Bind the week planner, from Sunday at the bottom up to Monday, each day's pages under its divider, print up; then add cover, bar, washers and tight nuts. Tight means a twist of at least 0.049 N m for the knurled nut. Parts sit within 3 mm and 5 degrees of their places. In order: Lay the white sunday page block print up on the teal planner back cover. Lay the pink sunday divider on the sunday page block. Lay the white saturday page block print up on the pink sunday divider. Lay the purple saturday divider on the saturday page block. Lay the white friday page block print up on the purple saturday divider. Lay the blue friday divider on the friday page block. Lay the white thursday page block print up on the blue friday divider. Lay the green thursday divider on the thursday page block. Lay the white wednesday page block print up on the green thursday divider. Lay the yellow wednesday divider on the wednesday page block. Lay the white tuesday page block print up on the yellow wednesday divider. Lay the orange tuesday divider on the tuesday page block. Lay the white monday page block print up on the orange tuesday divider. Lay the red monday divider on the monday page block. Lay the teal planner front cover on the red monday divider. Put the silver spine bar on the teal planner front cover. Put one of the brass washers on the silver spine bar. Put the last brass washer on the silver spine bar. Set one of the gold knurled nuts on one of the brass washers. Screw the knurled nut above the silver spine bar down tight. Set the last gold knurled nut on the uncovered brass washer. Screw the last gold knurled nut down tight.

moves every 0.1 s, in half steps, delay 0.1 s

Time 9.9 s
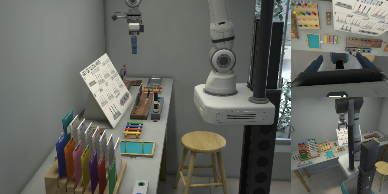C519 R489596696500600500495500600110e576504691

hold
B497500500
B488500500
B476500500
B465500500
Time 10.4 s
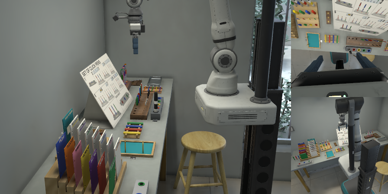C519 R492596696500600500495500600110e578504691

B458500500
B454500501
B453500501
B456500501
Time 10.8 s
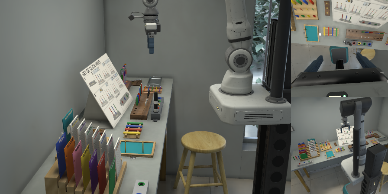C519 R510596697500600500495500600110e595504692

B463500501
B472500501
B483500501
B493500503
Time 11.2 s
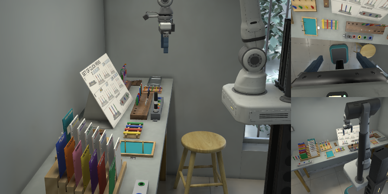C519 R525596698500600500495500600110e611504693

B499500509
B500500519
B500500531
B501500543
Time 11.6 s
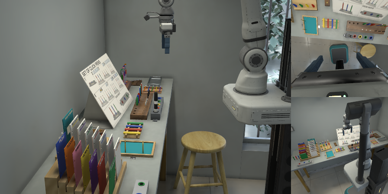C519 R525596696500600500493500600110e613504693

R500500498 B501501554
B501501566
R502500498 B501501578
B501502587
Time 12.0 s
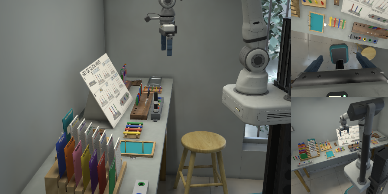C519 R526596683500600500482500598110e613504690

B500502595
B500503604
R502498500 B502505609
R499500494500498500500 B502505613
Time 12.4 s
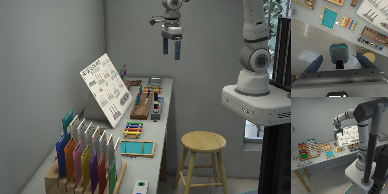C519 R531595660500600500462500593110e614504685

B499503613
B499505612
B501510606
B499508606
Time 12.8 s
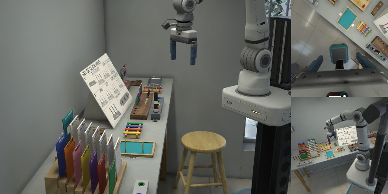C519 R542595633500600499440501580110e616504679

B499507607
B503512595
B503512583
R499504496 B500508570
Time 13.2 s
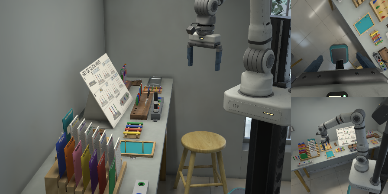C519 R560596609500600500422500563110e621504673

B500511564
B501514551
B499512543
R496498509500502500500 B499512537
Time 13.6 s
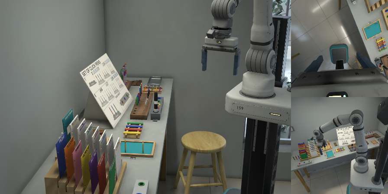C519 R572596598500600500413500550110e623504670

B499514524
R502502491
R496500501 B503514507
B514514504
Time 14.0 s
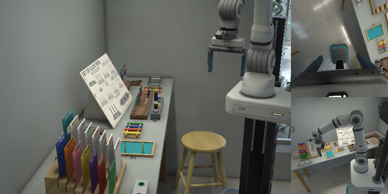C519 R576596595500600500411500546110e624504668

B525514494
B533511483
B537510481
B538509480
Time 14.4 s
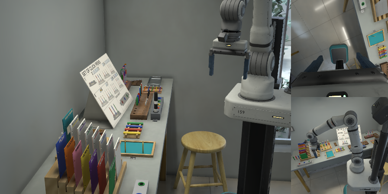C519 R574596581500600500410500543110e621504657

B535509480
B529509480
R499498504 B519508480
B508508480
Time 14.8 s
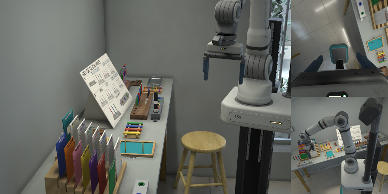C519 R568596567500600500410500543110e614504643

hold
hold
hold
hold
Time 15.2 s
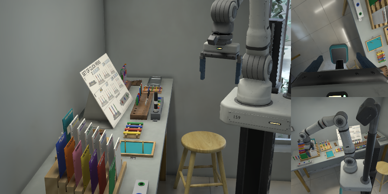C519 R565596568500600500411500545110e613504641

hold
hold
R500500500
hold
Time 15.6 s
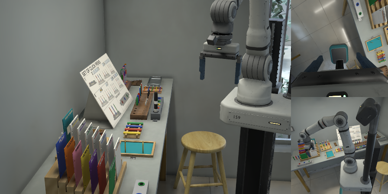C519 R565596568500600500411500546110e613504641

hold
R491502498498502500500 B500500500
R480506494494506501500
R460516487490512500500
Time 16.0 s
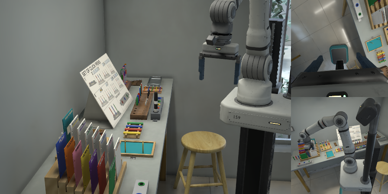C519 R563596567500600499411500547110e612504641

R443520484484516502500
R424526481481520504500
R408532474477522507500
R401536471475524508500
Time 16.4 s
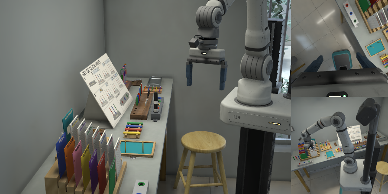C519 R550601564497599487418505557110e608505638

R400534474476524510500
R400532474476524512500
R400532474478524513500
R400534474479522515500
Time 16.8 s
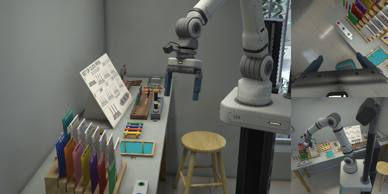C519 R528608558487595471429511569110e598508632

R398534474479522515500
R398532474481522517500
R398532476481520517500
R398532476482520519500
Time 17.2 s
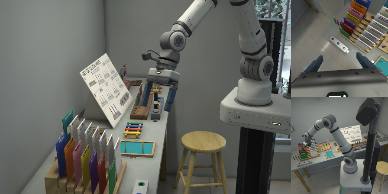C519 R507616553471588462440514578110e586513626

R400530478484520520500
R413526479486518518500
R426522482487516515500
R448514487491510512500
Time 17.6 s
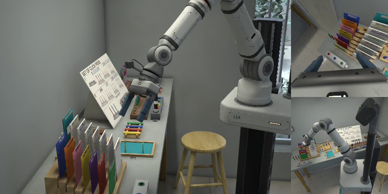C519 R487622548456579457449517584110e575521620

R470508493495506507500
R487502497
hold
hold
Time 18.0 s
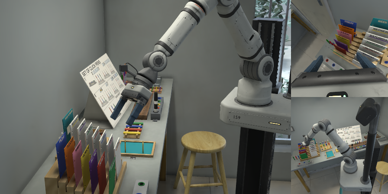C519 R481624547451575457452517586110e571524617

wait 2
R500504502498502502500
R499508506495508505500
R497518513494514510500
R496524517493520514500
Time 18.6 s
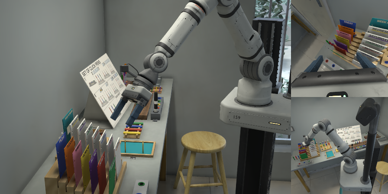C519 R480625548448574457454518587110e571524617

R495532524492524518500
R495534530493528522500
R493536530496530526500
R495536530500530527500
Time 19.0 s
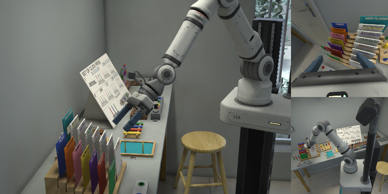C519 R479631552432564463467518593110e570526614

R495534532502528526500
R495530532504528528500
R495530532506528527500
R497530530507526529500
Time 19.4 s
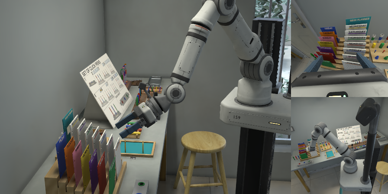C519 R478638559415549480484512598110e568533606

R496528528509526529500
R498526527509524529500
R500522525510522526500
R501518520509518522500
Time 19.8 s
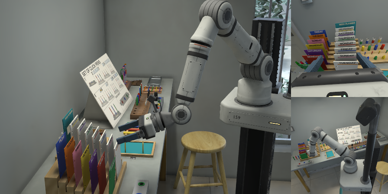C519 R477645565405530500502504600110e564544596

R499510515506514515500
R500506508502508510500
R499502504
hold
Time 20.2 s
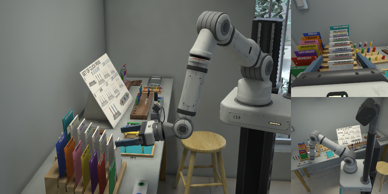C519 R477648569402518511512501599110e562552591

hold
hold
R494504501
R486508501
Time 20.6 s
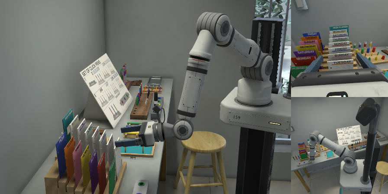C519 R477648569402518511512501599110e562552591

R476514503
R468516505
R463514507
R464510506
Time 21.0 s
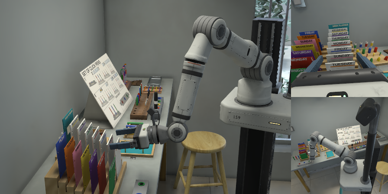C519 R472651570402518511512501599110e558556591

R472506504
R482502502
R492502500
hold
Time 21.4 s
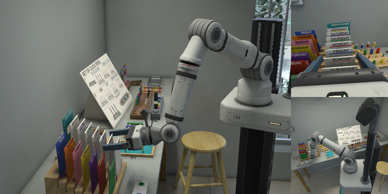C519 R466652571402518511512501599110e555558593

hold
R500500502500502500485
hold
hold
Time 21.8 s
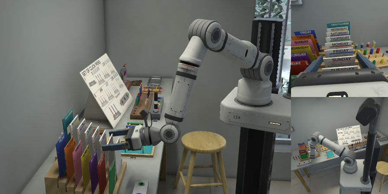C519 R466652571402518512513501599108e555559593

hold
R500498500
hold
hold
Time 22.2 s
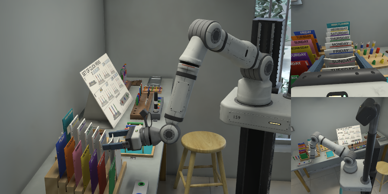C519 R466652571402518512513501599096e555559593

hold
R500488500
R500474500
R500454500
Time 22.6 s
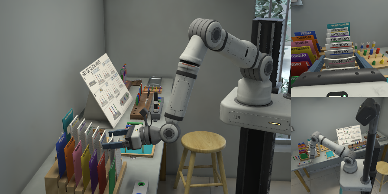C519 R466651570402518512512501599096e555558593

R498434500
R497414503502500500500
R497400503
R497390503
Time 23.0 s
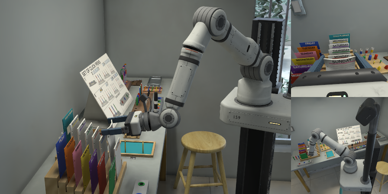C519 R465635571402518512512500599096e559548597

R498392509
R510412533504494499500
R522438561508488498500
R531476583510484498500
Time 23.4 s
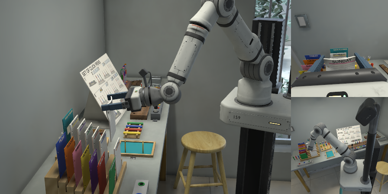C519 R466615575402518509509498600096e567533606

R538510592509482496500
R540530595506482492500
R540536595504482491500
R540544593501482487500
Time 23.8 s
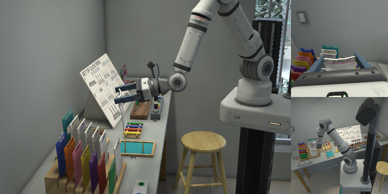C519 R475617595402522497496492600096e571523620

R537554588500484484500
R536560584498484482500
R536568578494486481500
R536580568493490477500
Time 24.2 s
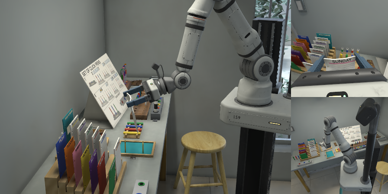C519 R483629614407533485482494598096e568521632

R531590553496492472500
R506590525503496467500
R481584504506500464500
R469570497504504462500
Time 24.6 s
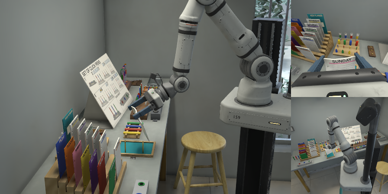C519 R486647623417552480477500597096e559526640

R469556501498508464500
R476538510492514467500
R486528518489520470500
R490522521489522470500
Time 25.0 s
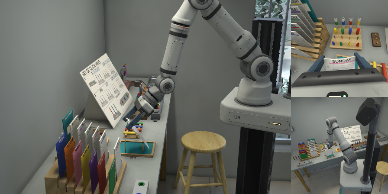C519 R480659624432571484486508599096e554530640

R493520522489524470500
R495520522489524472500
R498522519492524473500
R503522520494526473500
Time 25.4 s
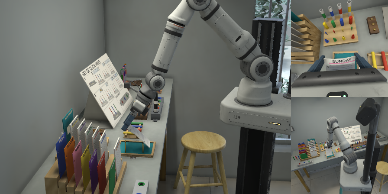C519 R479664628446583489506517598096e552531642

R504522519495526470500
R504520519498526472500
R506520517500526471500
R510520516503524470500
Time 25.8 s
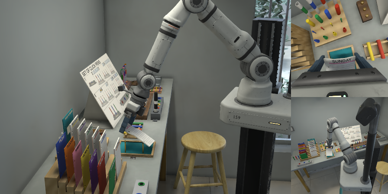C519 R480668632463593495529517594096e550533643

R509518514505524470500
R509516512506522474500
R509512510507518478500
R506508507505512485500
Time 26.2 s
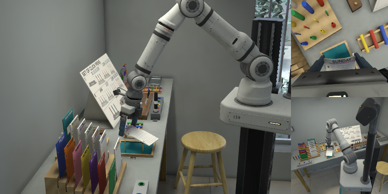C519 R482672635483598503547505588096e546538642

R503506505502508491500
hold
hold
hold
R497500495500494500500
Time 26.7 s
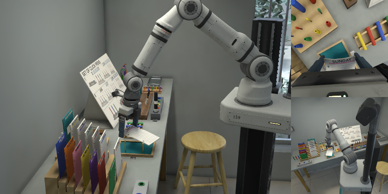C519 R483673636489599506551501586096e544540642

R491502490500488498500
R484504483499480496500
R479506478497474497500
R476506477497470497500
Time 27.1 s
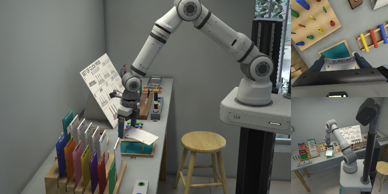C519 R481674634490599504544500590096e543541641

R476504477497470497500
R481504482497478497500
R487504489498484498500
R495506495497488495500
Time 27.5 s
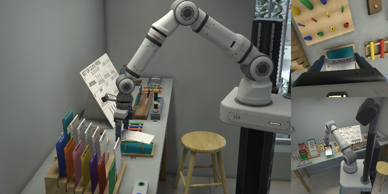C519 R476675629492600501525501597096e540545640

R498510498497492488500
R498514498497492486500
R498514498497492488500
R500510498499492494500
